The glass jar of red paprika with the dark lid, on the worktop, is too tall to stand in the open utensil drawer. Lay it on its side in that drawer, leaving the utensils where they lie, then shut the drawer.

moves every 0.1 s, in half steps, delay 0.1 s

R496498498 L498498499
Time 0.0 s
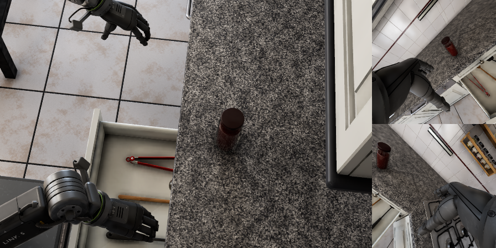C566 R481773318500600500600500490081t513490603i518589604m503590605r489590602l476588586e392756292 L473783432500600500400500510081t513510603i518411604m503410605r489410602l476412586e386763466

L497502501496500498500
L501506503493498496500
R498500499 L504514509483496493500
L507522516472492489500
L510534524460490485500
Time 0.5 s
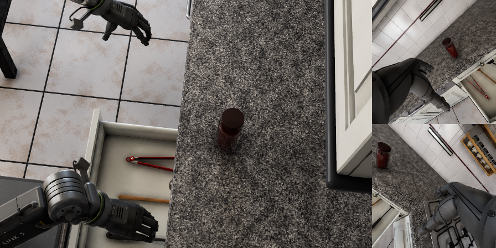C566 R481773318500600500600500490081t513490603i518589604m503590605r489590602l476588586e393756292 L474785433503600491400504508081t513510603i518411604m503410605r489410602l476412586e385766470

L514542528451488482500
L515548531447488480500
L518550530445486479500
L518550530444486478500
L517552528444486478500
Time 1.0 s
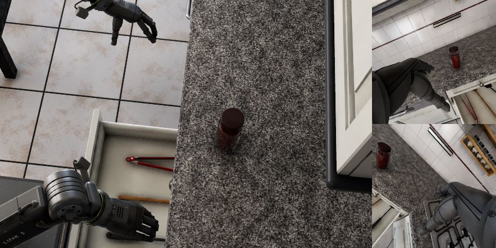C566 R481773318500600500600500490081t513490603i518589604m503590605r489590602l476588586e393756293 L479795439519588456402518493081t513510603i518411604m503410605r489410602l476412586e382785485

L516552529444486478500
L516554529444486478500
L520554522445488479500
L526552514446488482500
L541550500450492486500e535636499
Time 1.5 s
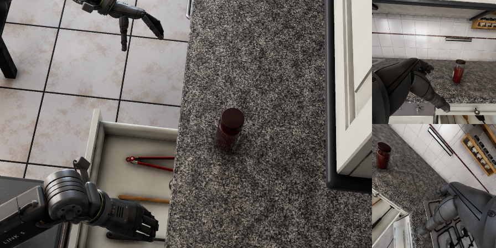C566 R481773318500600500600500490081t513490603i518589604m503590605r489590602l476588586e393756292 L484805444536558427407526474081t513510603i518411604m503410605r489410602l476412586e383819494

L558550486454494493500e541590488
L578546470460498498500e570582472
L595542452464502503500
L611542436468506505500
L619540429468508508500
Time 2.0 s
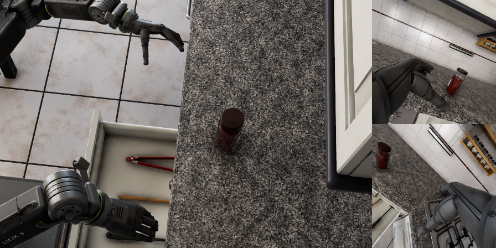C566 R481773318500600500600500490081t513490603i518589604m503590605r489590602l476588586e393756292 L501814437537533413407518467081t513510603i518411604m503410605r489410602l476412586e400840487

L620540427468508508500
L617540428468508508500
L610538433470506509500
L602534440473506508500
L581528453480504507500
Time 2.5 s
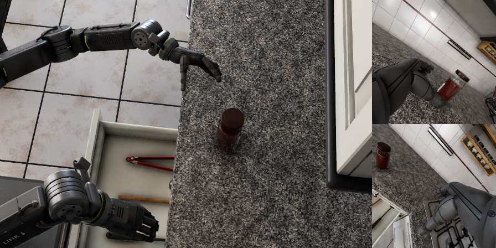C566 R481773318500600500600500490081t513490603i518589604m503590605r489590602l476588586e392756292 L526822422530515406404504471081t513510603i518411604m503410605r489410602l476412586e423850465

L558522466485502506500
L531514481491500504500
L514506492
hold
hold
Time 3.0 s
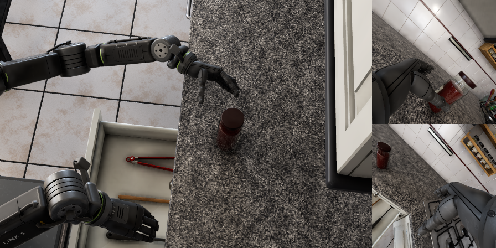C566 R481773318500600500600500490081t513490603i518589604m503590605r489590602l476588586e392756292 L534825417528509404404500472081t513510603i518411604m503410605r489410602l476412586e429850457

hold
hold
hold
hold
L495496502
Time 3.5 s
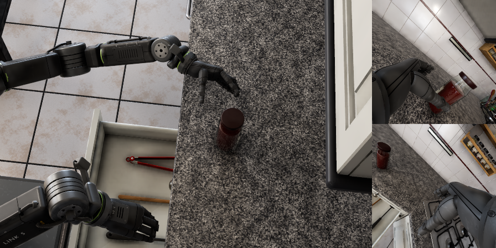C566 R481773318500600500600500490081t513490603i518589604m503590605r489590602l476588586e392756292 L534825417528509404404500472081t513510603i518411604m503410605r489410602l476412586e429850457

hold
hold
hold
L497498496m500501500r500501500
L500500488t500495501i500505501m500505500r500505500l500503502
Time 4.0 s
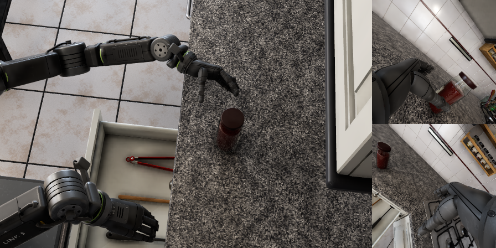C566 R481773318500600500600500490081t513490603i518589604m503590605r489590602l476588586e392756292 L534825417528509404404499472081t513510603i518411604m503411605r489410602l476412586e429850457

L505502475
L510508453m500504500r500504500l500503502
L516512434
L520516422
L522514419
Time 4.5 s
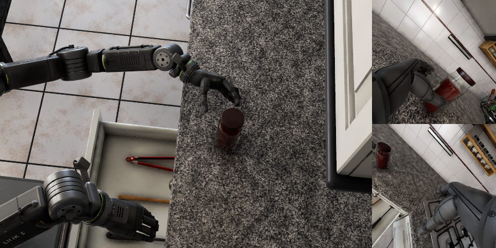C566 R481773318500600500600500490081t513490603i518589604m503590605r489590602l476588586e392756292 L536827407528509404404500472077t513505604i518416605m503416605r490415602l476416588e432850452

L519514424
L515508435
L510506453
L506502469
hold
